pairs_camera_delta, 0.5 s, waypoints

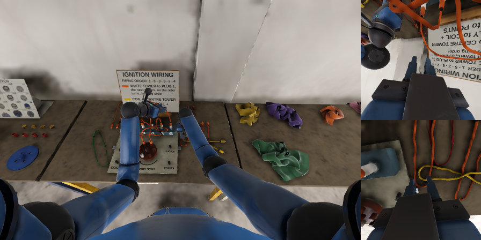R 26 100 923, 0 59 81, 100 -3 2, 30. L -104 -67 767, 46 -13 88, -81 -46 36, 23. Base. Head 0 52. Camera 849, 0 -62 -79

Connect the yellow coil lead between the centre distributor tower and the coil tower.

R: position x=-4 y=+28 z=+35 rotation rx=+0.1 ry=+0.0 rz=+0.0 | L: position x=+0 y=+0 z=+0 | base forward=+0 left=+0 turn_left=+0.0
